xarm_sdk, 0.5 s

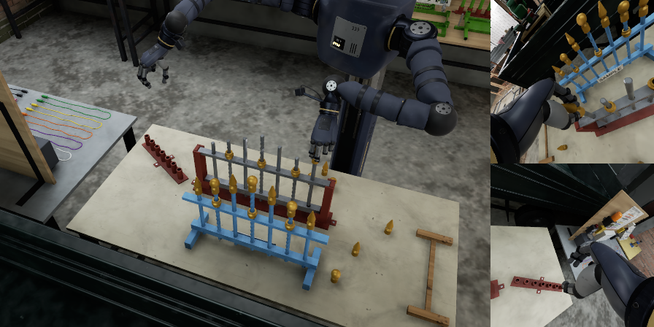R 661 -421 423, 0 0 -100, 90 -43 0, 40, tips 15 19 124, 24 74 125, 6 74 125, -10 41 66, -22 40 59. L 493 160 322, 0 1 -100, -91 -41 -1, 9, tips 15 -33 124, 24 -55 125, 6 -59 126, -10 -43 56, -22 -42 51. Base. Camera 1344 648 1252, -51 -48 -71, -68 74 -1
right.set_servo_cartesian([661.4, -420.7, 423.4, 180.0, 0.1, 64.8])
right.set_gripper_position(356)
right.move_thumb(14.9, 19.2, 124.2)
right.move_index(23.9, 74.4, 125.0)
right.move_middle(6.1, 74.4, 125.4)
right.move_ring(-9.6, 40.6, 66.1)
right.move_little(-21.7, 39.6, 59.2)
left.set_servo_cartesian([493.4, 159.7, 322.1, -179.7, 0.7, -65.9])
left.set_gripper_position(77)
left.move_thumb(15.0, -33.3, 124.1)
left.move_index(23.8, -55.0, 125.1)
left.move_middle(5.7, -59.1, 126.4)
left.move_ring(-10.4, -43.4, 56.1)
left.move_little(-21.7, -41.7, 51.0)
base.move(0.0, 0.0, 0.0)

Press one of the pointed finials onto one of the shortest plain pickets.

right.set_servo_cartesian([660.9, -420.8, 423.6, 180.0, 0.1, 64.8])
right.set_gripper_position(355)
right.move_thumb(15.0, 19.1, 124.2)
right.move_index(23.9, 74.5, 124.9)
right.move_middle(6.1, 74.8, 125.4)
right.move_ring(-9.6, 40.6, 66.2)
right.move_little(-21.6, 39.5, 59.3)
left.set_servo_cartesian([493.0, 159.3, 313.4, -180.0, 0.6, -65.9])
left.set_gripper_position(0)
left.move_thumb(15.5, -49.8, 118.9)
left.move_index(22.5, -49.0, 123.0)
left.move_middle(5.3, -45.9, 120.2)
left.move_ring(-10.7, -43.6, 55.8)
left.move_little(-21.2, -41.7, 50.7)
base.move(0.1, 0.0, 0.0)
